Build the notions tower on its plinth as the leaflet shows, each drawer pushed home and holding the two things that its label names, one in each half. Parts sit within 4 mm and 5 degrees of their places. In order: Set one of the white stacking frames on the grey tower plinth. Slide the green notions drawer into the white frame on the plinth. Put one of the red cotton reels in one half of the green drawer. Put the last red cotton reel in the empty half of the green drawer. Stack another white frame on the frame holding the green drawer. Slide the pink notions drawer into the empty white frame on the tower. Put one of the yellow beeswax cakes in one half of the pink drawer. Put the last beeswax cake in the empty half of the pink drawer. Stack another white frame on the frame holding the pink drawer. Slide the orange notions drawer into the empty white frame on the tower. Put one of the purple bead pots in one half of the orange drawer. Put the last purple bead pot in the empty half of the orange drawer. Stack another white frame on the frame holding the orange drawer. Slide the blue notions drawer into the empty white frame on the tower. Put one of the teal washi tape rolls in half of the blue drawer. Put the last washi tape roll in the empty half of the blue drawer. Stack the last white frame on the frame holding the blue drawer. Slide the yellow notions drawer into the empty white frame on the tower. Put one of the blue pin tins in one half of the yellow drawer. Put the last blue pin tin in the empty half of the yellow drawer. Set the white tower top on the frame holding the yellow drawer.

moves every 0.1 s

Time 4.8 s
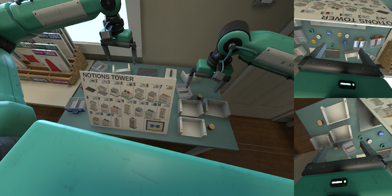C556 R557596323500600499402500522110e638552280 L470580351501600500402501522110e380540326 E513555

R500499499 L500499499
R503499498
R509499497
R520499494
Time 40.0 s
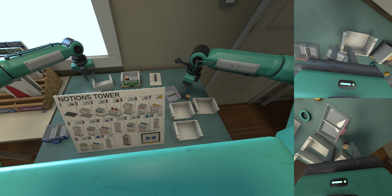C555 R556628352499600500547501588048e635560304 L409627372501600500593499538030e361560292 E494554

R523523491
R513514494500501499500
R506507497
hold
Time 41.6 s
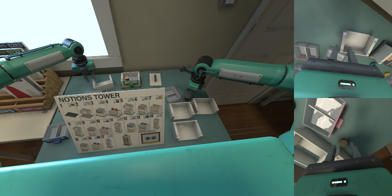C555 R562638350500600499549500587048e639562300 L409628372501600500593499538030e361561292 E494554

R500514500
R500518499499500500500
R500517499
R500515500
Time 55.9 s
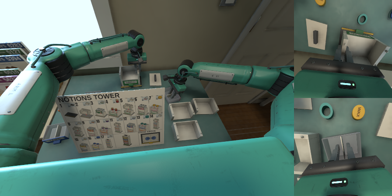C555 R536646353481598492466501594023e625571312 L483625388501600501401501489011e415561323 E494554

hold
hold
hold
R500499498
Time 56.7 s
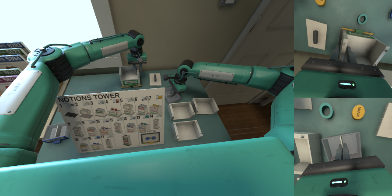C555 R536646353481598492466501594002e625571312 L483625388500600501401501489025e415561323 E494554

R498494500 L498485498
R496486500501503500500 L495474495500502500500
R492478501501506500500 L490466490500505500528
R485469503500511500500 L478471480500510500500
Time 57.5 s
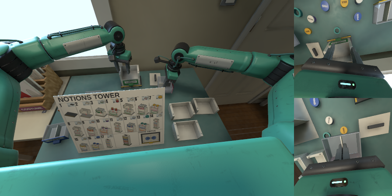C555 R521623357480598500505501600002e619564319 L461610368501600502406501533053e388553313 E494554

R465468510500527500500e470484521 L450502455499529500500
R463471511500529500500e468484521 L454509458499525500500
R462475511500530500500e465488520 L459516463498521500500
R461481511500531500500e462491520 L468518471498515501500
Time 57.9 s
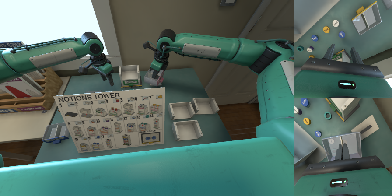C555 R505612363482598508548501588002e605557328 L442614352502600500423501564053e367555298 E494554

R461487511501531501500e460492518 L478516479499510501500
R462493512501531501500 L488511487500505500500
R462497512500531500500 L494505494500502500500
R463498510500530500500 L498501498
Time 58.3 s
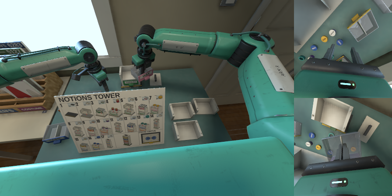C555 R489609367487598515579501561002e587555335 L437619347502600500428501569053e361557292 E494554

R466499509501528501500
R470499508501524501500
R474499507500521500500
R479499505500517500500
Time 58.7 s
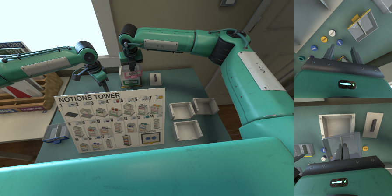C555 R474610372495598519597501523002e569554338 L437619347501600500428501569053e361557292 E494554

R484499504501513501500
R490498503501508501500
R494498501500505500500
R497499500
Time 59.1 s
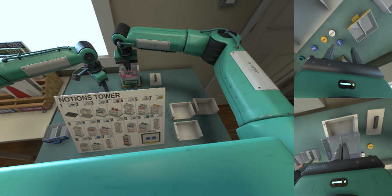C555 R469609373497598520599501512002e562554339 L437619347501600500428501569053e361557292 E494554

R499499499
hold
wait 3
R502499499 L503499499
R503499499
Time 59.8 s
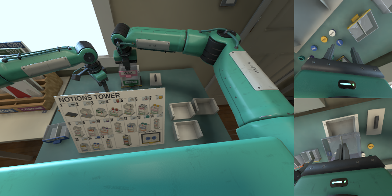C555 R469610373497598520599501512002e562554339 L438619347501600500428501569053e362557292 E494554

hold
hold
hold
hold
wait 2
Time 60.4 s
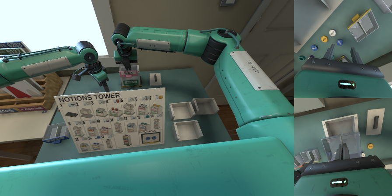C555 R469610373497598520599501512002e562554339 L438619347501600500428501569053e362557292 E494554

R501499503
R500500508
R499502513500501501500
R498503517500501502500
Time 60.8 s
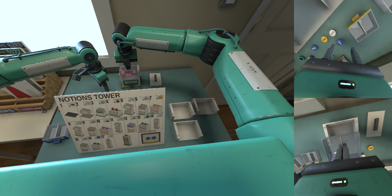C555 R469610377497598520599501511002e561554339 L438619347501600500428501569053e362557292 E494554

R499505518501500503500
R499507516501500504500
R500507511
R500507506500500502500
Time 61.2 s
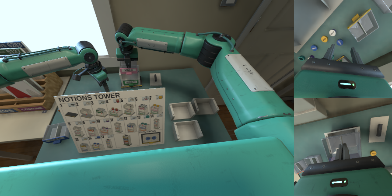C555 R468614384492598520599505511002e560557339 L438619347501600500428501569053e362557292 E494554

R500505502500500502500
R502504500
R503502499
R504500499
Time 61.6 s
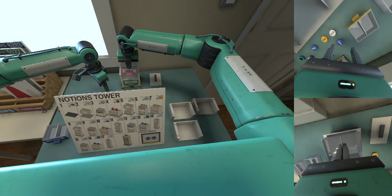C555 R468616384491598520599507511002e560559339 L438619347501600500428501569053e362557292 E494554

R503500499500500498500
R502502499501500495500
R500503499501500495500
R500502499500500496500
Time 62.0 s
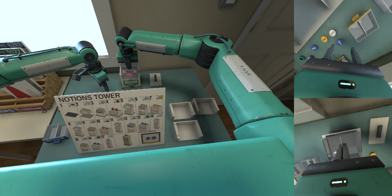C555 R469617384495598521599502511002e558558339 L438619347501600500428501569053e362557292 E494554

R501501500
hold
hold
hold
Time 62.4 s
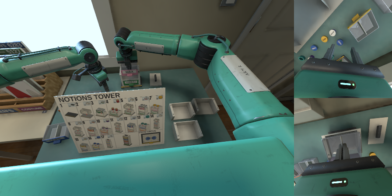C555 R468618385498598520599500511002e557558339 L438619347501600500428501569053e362557292 E494554

R501503499
R500508499
R500512499
R501514500
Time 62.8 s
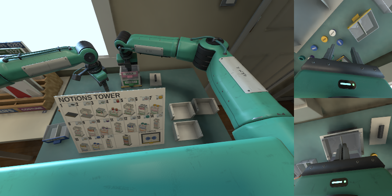C555 R468622385498598520599500511002e556560339 L438619347501600500428501569053e362557292 E494554

R501513500
R501511500
R501507500
R501503500
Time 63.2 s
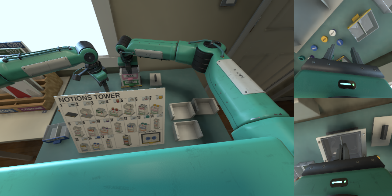C555 R468627385498598520599500511002e556563338 L438619347501600500428501569053e362557292 E494554

R501501500
R501500500
hold
hold
R501499499501500500514
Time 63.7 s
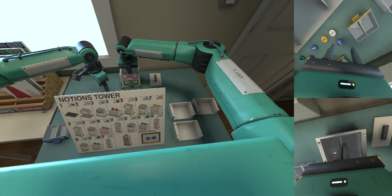C555 R468627385498598520599500511002e556563338 L438619347501600500428501569053e362557292 E494554

hold
hold
hold
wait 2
R501493499
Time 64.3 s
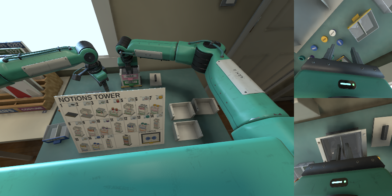C555 R468627385498598521599500511016e556563338 L438619347501600500428501569053e362557292 E494554

R501485499
R504471497499502500500
R509460494498506500538
R522462486497516501500
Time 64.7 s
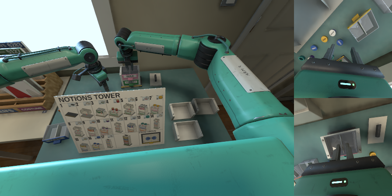C555 R470616384499598520600500507028e558557339 L438619347501600500428501569053e362557292 E494554

R535474478495525501500
R545498472494533502500e538500498
R550521468493538502500e546511495
R551538468492538503500
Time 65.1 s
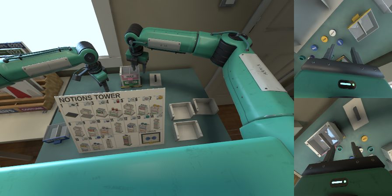C555 R488614374504599511592501461054e575556338 L438619347501600500428501569053e362558292 E494554

R547546470493537504500
R541546473494533504500
R535542476495527504500
R526533483497520503500
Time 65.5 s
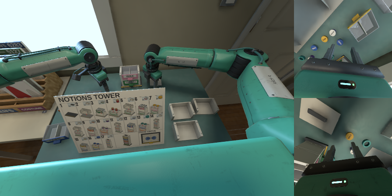C555 R504631363501600502565501424054e594568332 L438619347501600500428501569053e361557292 E494554

R517523489499513502500
R508512494499507501500
R503505497
hold
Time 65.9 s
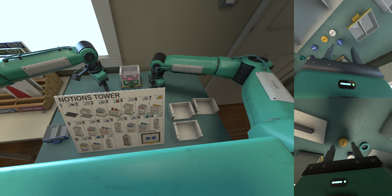C555 R510640359499600500551500414054e599572329 L438619347501600500428501569053e361557292 E494554

hold
hold
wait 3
R499499499
hold
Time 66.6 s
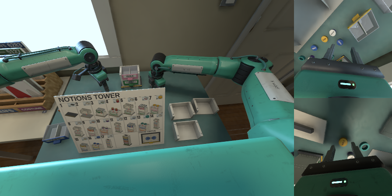C555 R510640359499600499551500414054e599573330 L438619347501600500428501569053e362557292 E494554

hold
hold
R501503499
R501506499
R501510499
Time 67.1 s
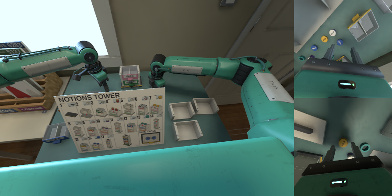C555 R510642359499600500551500414054e599573329 L438619347501600500428501569053e362557292 E494554

R501513499500500499500
R500513499
R500510500
R501506500
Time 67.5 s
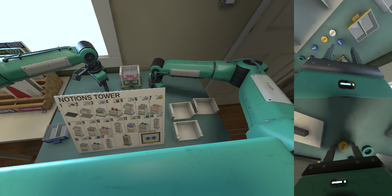C555 R510648359500600499551500414054e598576329 L438619347501600500428501569053e362557292 E494554

R501503499
hold
hold
R500499499500500500475
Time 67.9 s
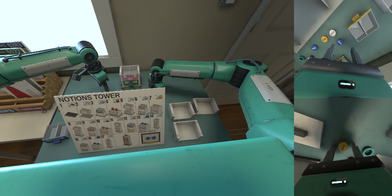C555 R510648359500600499551500414052e598576329 L438619347501600500428501569053e362557292 E494554

hold
hold
hold
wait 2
R501494499 L504501497499500501500
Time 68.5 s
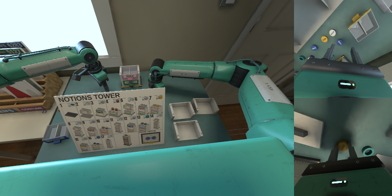C555 R510648359500600499551499414032e598576329 L438619347501600500428501569053e362557292 E494554

R500485499500501500500 L510505494498500502500
R498469501500504500500 L520515489496500504500
R492455505500507501500e494478506 L529524483494501506500
R480447513500511501500 L534531480493501506500
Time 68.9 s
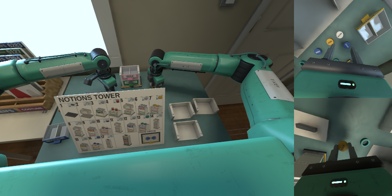C555 R508633361499600499544500410032e597571330 L448628342494600492428501570053e368560299 E494554

R468445521500514500500 L534533480494501506500
R457449526500515500500 L527528484495501505500
R452456529500515500500 L519520489496501504500e523510515
R450472530501513500500 L511511493498500502500e514503509
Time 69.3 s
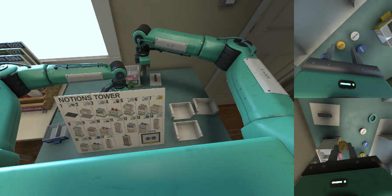C555 R488613373499600499523499403032e578561337 L459639336487598485429501570053e381566308 E494554

R450486531501511500500 L505503496e507502504
R457498527501508500500 L502500498
R466504521501505500500
R479505514
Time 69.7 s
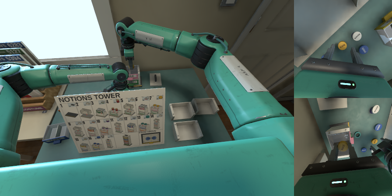C555 R471612384500600499512499401032e554558338 L459640335487598485429501570053e382567308 E494554

R489503508501501501500
R497501503
R500500500
hold
hold
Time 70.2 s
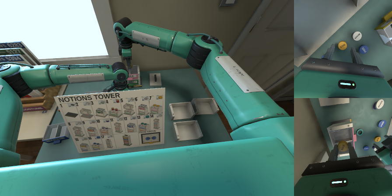C555 R469613386499600499511499401032e550559338 L459639335487598485429501570053e382567308 E494554

hold
hold
hold
R502499499
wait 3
R503500499
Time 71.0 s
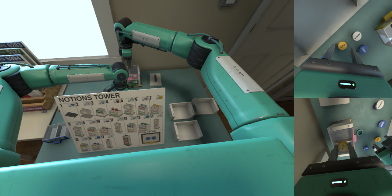C555 R469613386499600499512500401032e550559338 L459639335487598485429501570053e382567308 E494554

R507501499
R510502500
R512504500
R509508499
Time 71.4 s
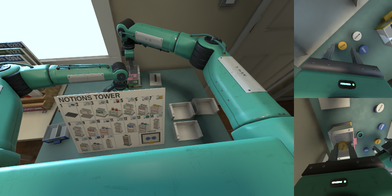C555 R473614386499600499512500401032e554560338 L459639335487598485429501570053e382567308 E494554

R506511499500499499500
R504515500 L500502499
R502518500500500500500 L500506498
R501518499 L501510498500500501500
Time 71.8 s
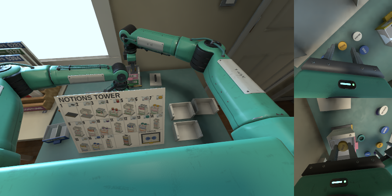C555 R474621386500600499512499401032e555563338 L459641335487598485429501570053e382567308 E494554

R501517499 L501512498
R501513499 L501513498
R500509499 L500511499
R500506499 L501506500
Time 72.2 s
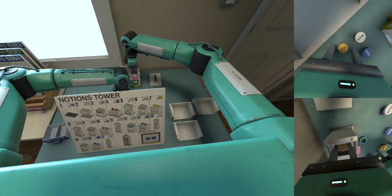C555 R474627386500600499512499401032e554566338 L459646335486598485429501570053e383571309 E494554

R501503499 L501503499
R501500499
hold
L500499500
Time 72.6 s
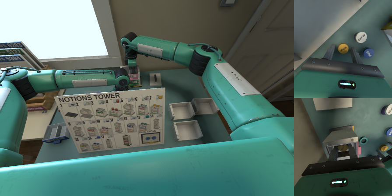C555 R474629386500600499512499401032e554567338 L460648335486598485429501570053e383571309 E494554

hold
hold
hold
R500500499500500500510 L500499499501500500475
R500500499500500500506
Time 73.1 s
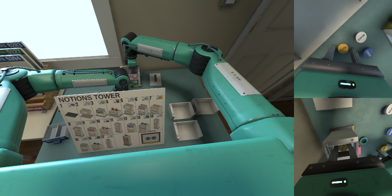C555 R474629386500600499512499401032e554567338 L459648335486598485429501570050e383571309 E494554

L501499499500500500500
R501499499
hold
hold
hold
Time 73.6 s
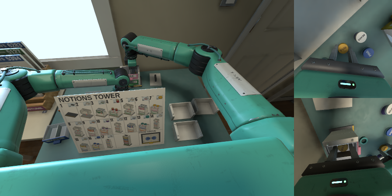C555 R474629386500600499512499401038e554567338 L460647335486598485429501570032e383571309 E494554

R501492499
R501484499
R501469498500499500500
R503458497500495500492
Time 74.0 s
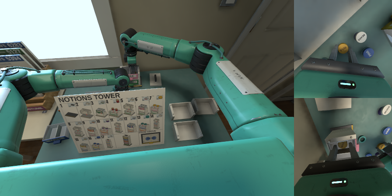C555 R474622386500600499513499401038e555563338 L460647335486598485429501570032e383571308 E494554

R510457494500485500500
R517464489500475499500
R526477484501465498500
R533489479501457498500
